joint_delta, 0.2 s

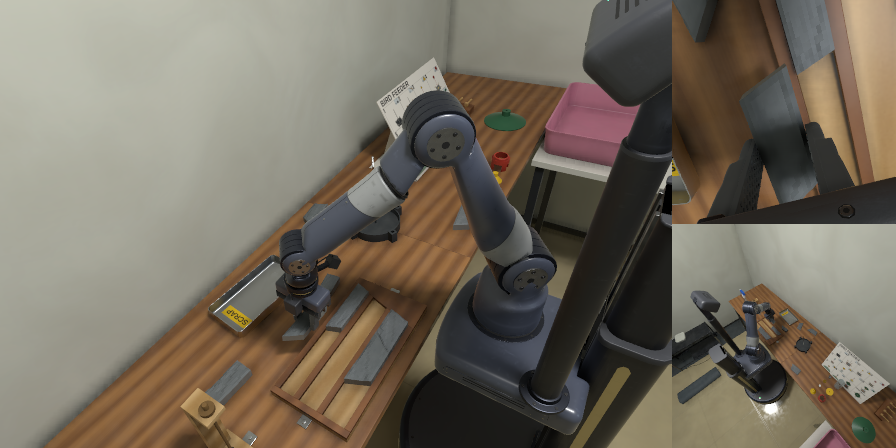R joints -38 35 92 -5 49 131, 426 266 88, 10 -1 -100, -100 0 -10, 36. Torso joints 464. Base. Camera -21 684 866, 47 -60 -64, -83 -55 -10

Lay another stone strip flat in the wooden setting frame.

R439518482498504562465 B500500500
